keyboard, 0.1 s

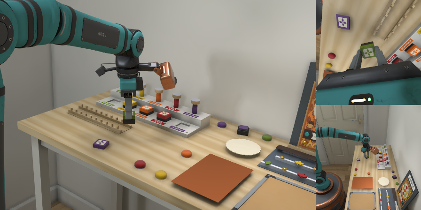R -67 493 1161, 4 100 0, -9 1 100, 37. Base. Camera 1380, 2 37 93, 100 -5 0

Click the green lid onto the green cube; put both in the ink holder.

> a6 r2 w25 q5 x10
